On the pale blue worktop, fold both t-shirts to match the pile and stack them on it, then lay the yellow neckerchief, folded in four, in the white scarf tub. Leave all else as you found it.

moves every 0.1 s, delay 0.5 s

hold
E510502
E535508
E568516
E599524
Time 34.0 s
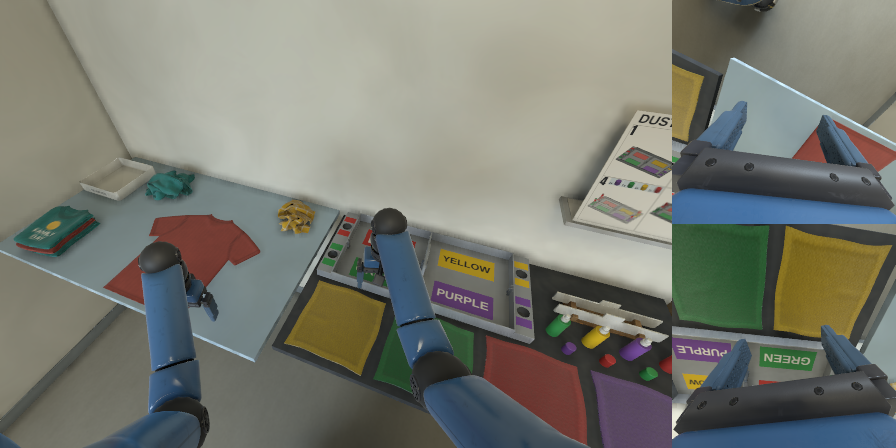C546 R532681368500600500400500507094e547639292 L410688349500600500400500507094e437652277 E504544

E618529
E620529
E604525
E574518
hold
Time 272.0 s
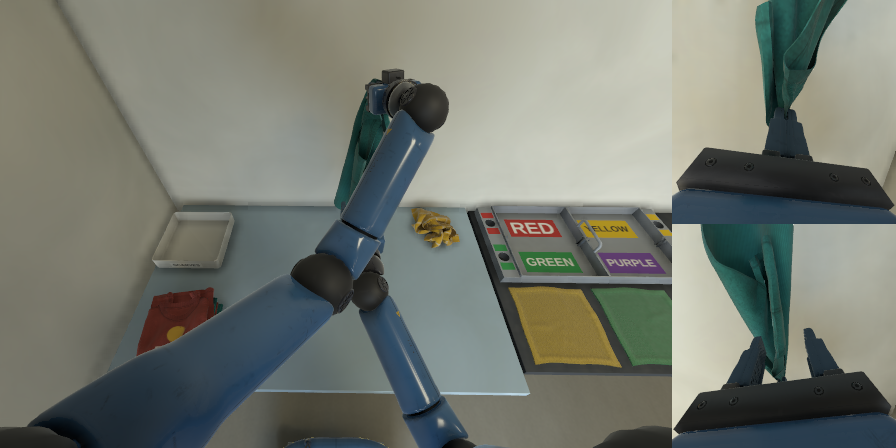C551 R515639377494500600400500494052e553657248 L523584413476531592403501475003e497608305 E500550

hold
hold
hold
hold
hold
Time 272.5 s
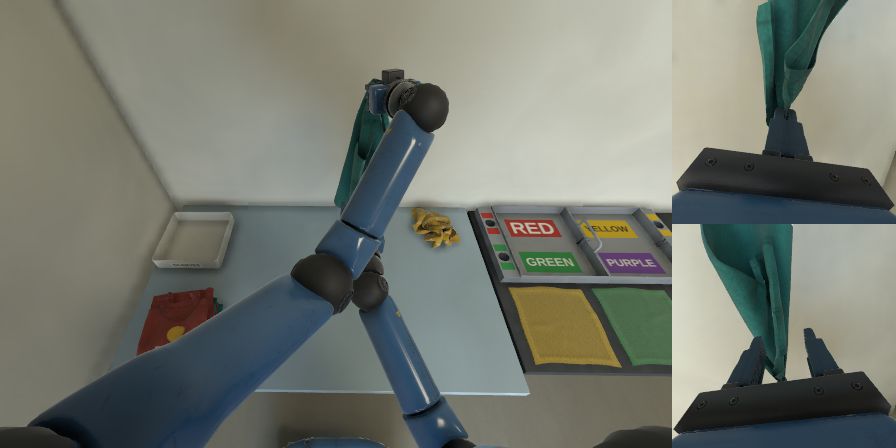C551 R515639377494500600400500494052e553657248 L523584413476531592403501475003e497608305 E500550

R500500501
R502499505
R505498511502499500497
R507497518503498501500
R507496523504497501500
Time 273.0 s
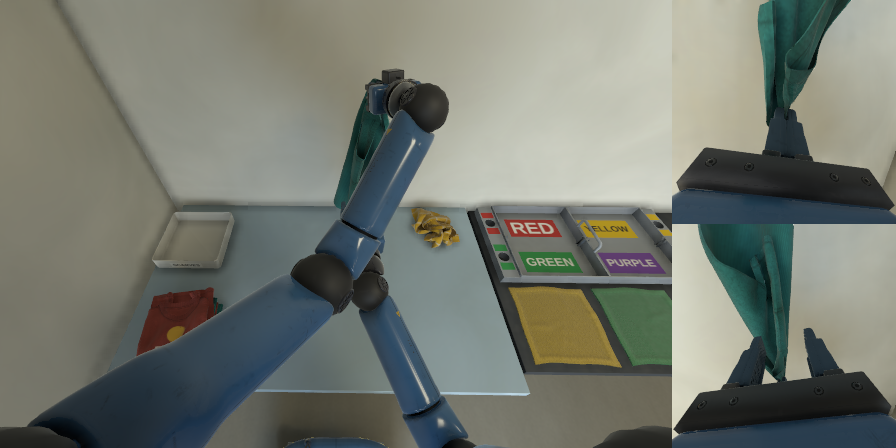C551 R515639377494500600400500494052e553657248 L523584413476531592403501475003e497608305 E500550

R505496525505497500500
R503496526504497500497
R501495526503498500500
R500495524503499500500
R498496522502499500500
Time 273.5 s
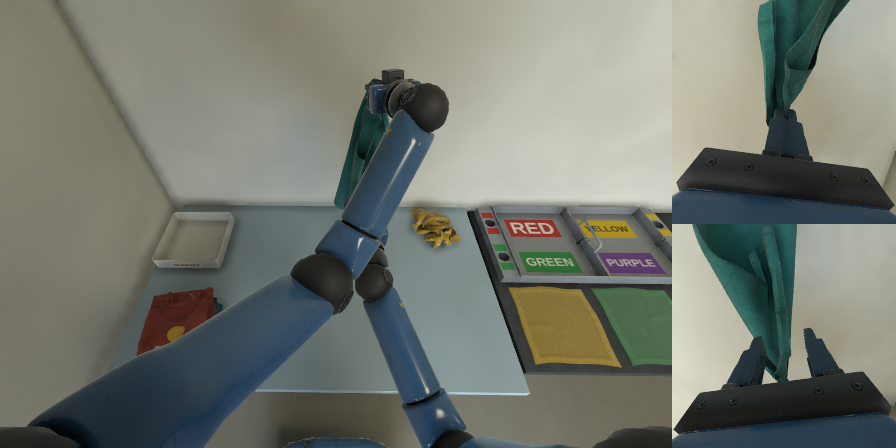C551 R518638384491496599400500491049e551657253 L523584413476531592403501475003e497608305 E500550

R497497519501499501500
R498498514
R498498509501500500500
R499499505
R499499501
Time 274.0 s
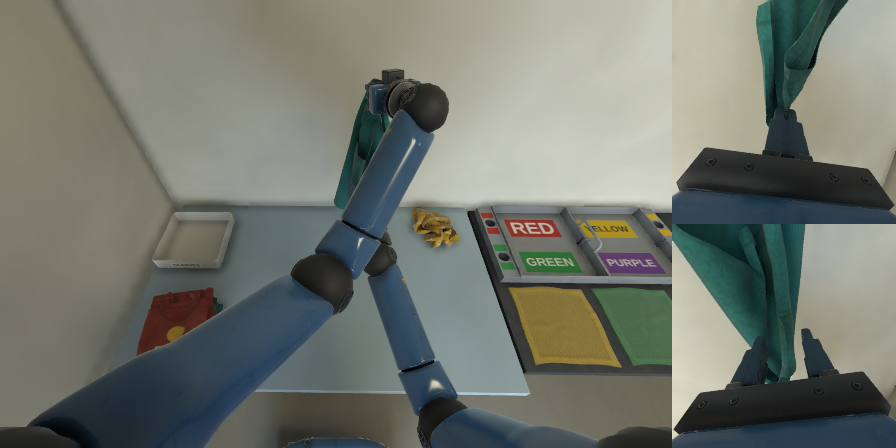C551 R518636397487490599401501487046e549655262 L523584413476531592403501475003e497608304 E500550

hold
hold
R500500499500500500488
hold
R500500500
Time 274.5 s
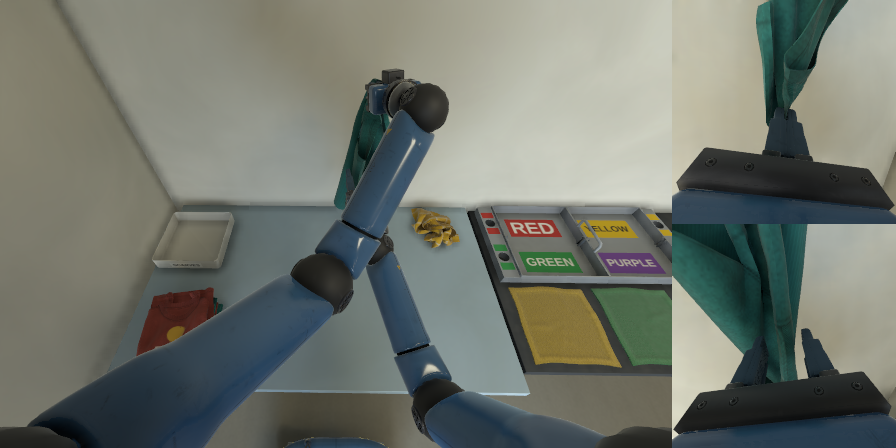C551 R518635403487488598401500487046e548652269 L523584413476531592403501475003e497608304 E500550

hold
hold
hold
R500499500500500500489
hold
hold
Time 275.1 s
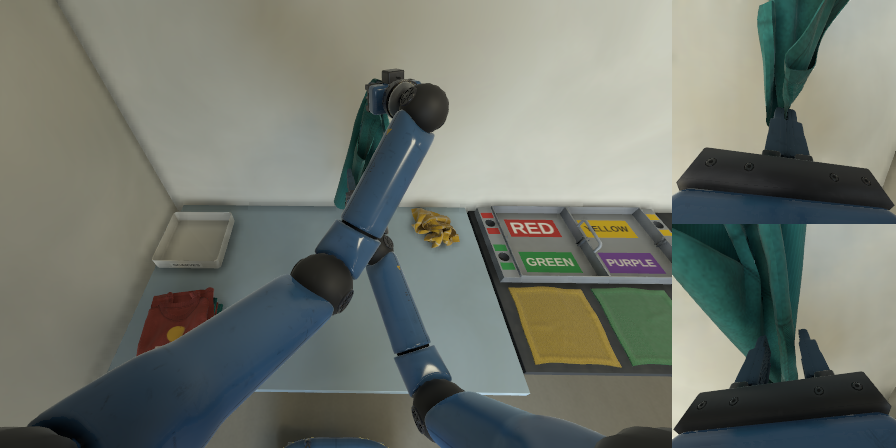C551 R517635403487488598401500487034e548652269 L523584413476531592403501475003e497608304 E500550

R500500500500500500490
R500500500500500500488
hold
hold
R500499499500500500495
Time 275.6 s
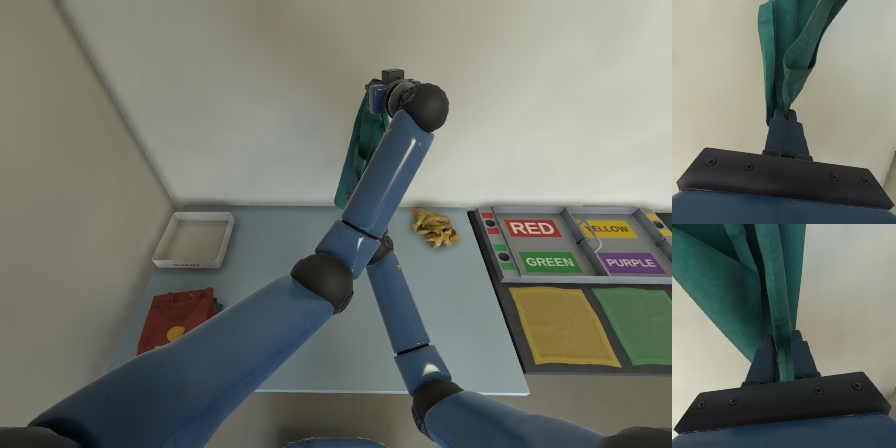C551 R517635403487488598401500487023e548652269 L523584413476531592403501475003e497608304 E500550

R500499499500500500495
hold
R499500500
hold
hold
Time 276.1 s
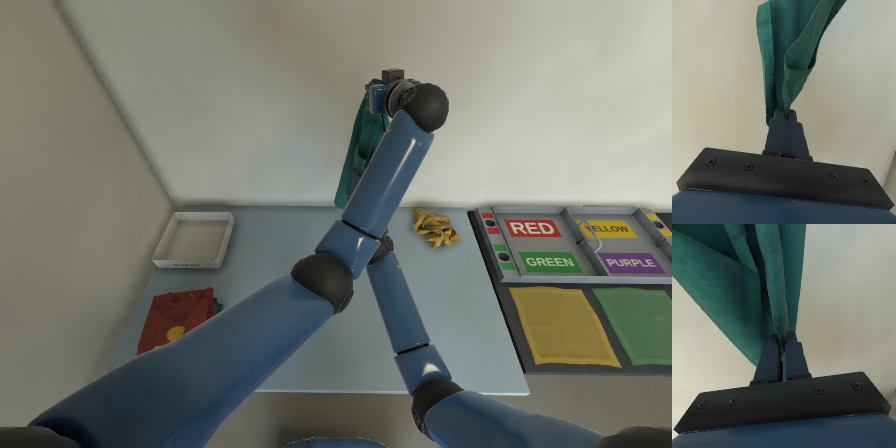C551 R517635403487488598401500487003e548652269 L523584413476531592403501475003e497608304 E500550

hold
hold
hold
hold
hold
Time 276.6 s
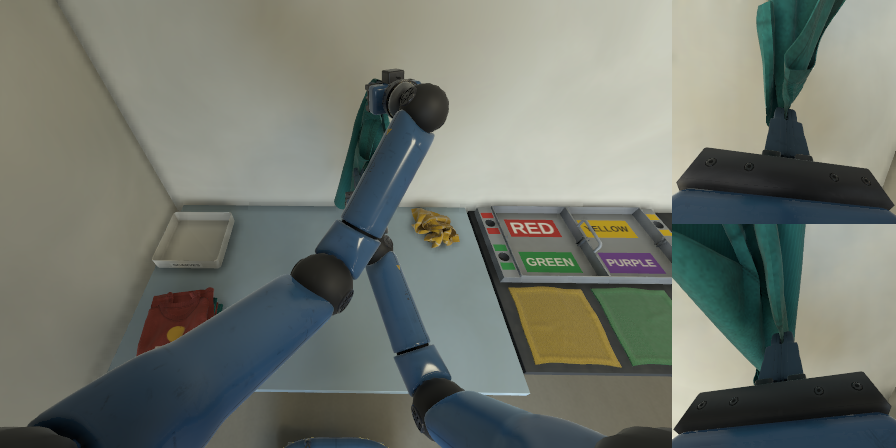C551 R517635403487488598401500487003e548652270 L523584413476531592403501475003e497608304 E500550

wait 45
R505500501499499496500 L497500500500499497500
R509500502498499492500 L493502500500499494500
R511500502498499490500 L490503500500500492500
R512500503498498489500 L489503501500500490500
R512500504497498487500 L488504501500500489500
R514498504497497486500 L487505501500500488500
R514498504497497485500 L487505501500500487500
R514498505497497485500 L488506501500500487500
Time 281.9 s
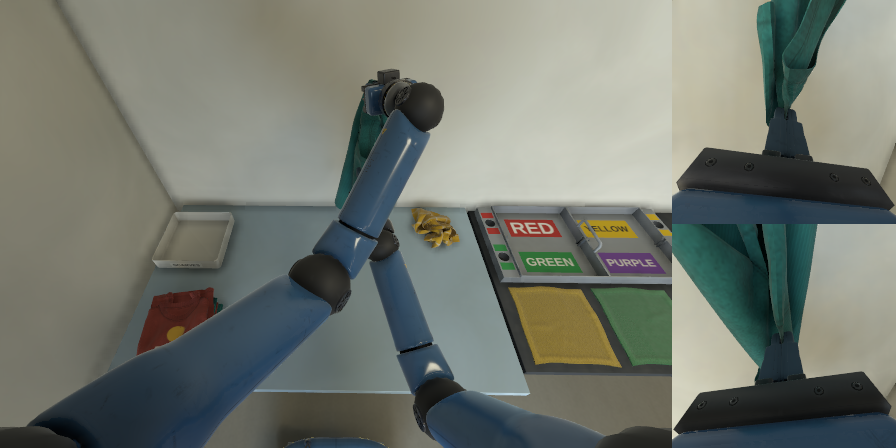C551 R520635404485491598401508486003e548652270 L521585413478533592404507474003e496609305 E500550

R514498505496497485500 L488506501500499487500
R513497504496498484500 L488507501500499487500
R512498504497498484500 L489507502500500487500
R512497505497497485500 L490507502500500486500
R512496505497498485500 L490508502499500486500
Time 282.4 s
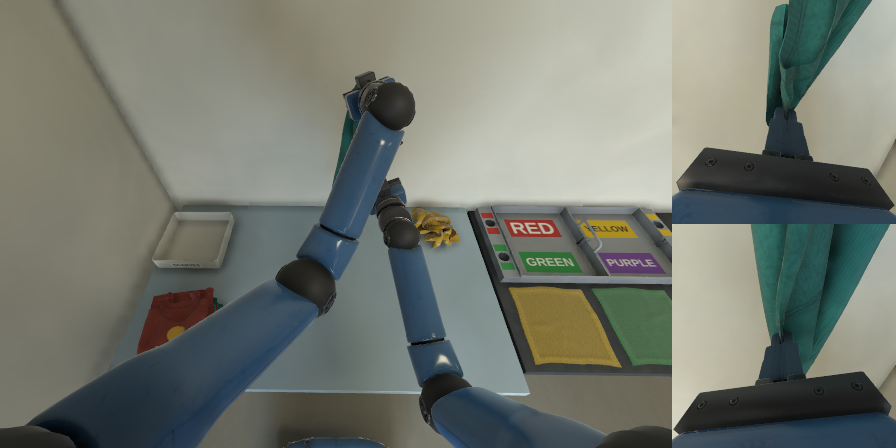C551 R528635407479502598408534479003e552652272 L514588414487537592408531474003e489615306 E500550

R511497505496498485500 L491508502499500487500
R510497505496497486500 L491507502499499487500
R509497505497495487500 L492508501497499487500
R509496505497494488500 L492510501496498486500
R508495505496494489500 L492511502495497486500
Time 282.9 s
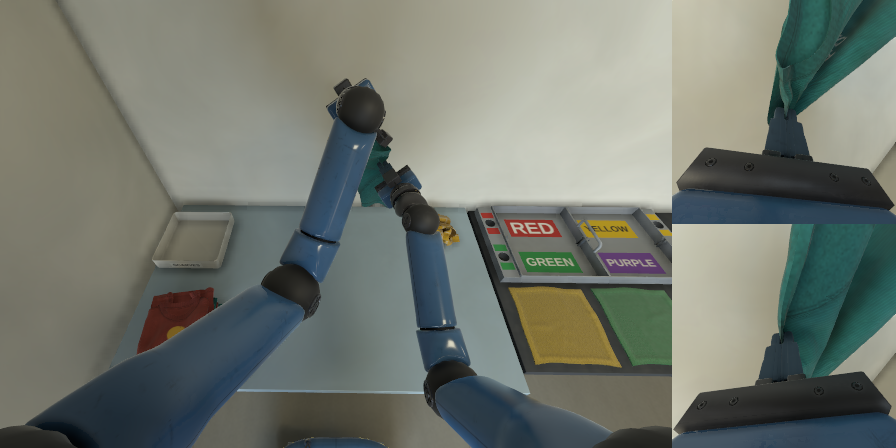C551 R535634409476514596421555473003e554650276 L509592415495540592418551473003e484618306 E500550

R508494505496494490500 L492511502494497486500
R508494505496494490500 L493511502494497486500
R507493504497494490500 L493513502494497486500
R507493505497494489500 L493513502494498486500
R507492505496494489500 L493513502494498486500
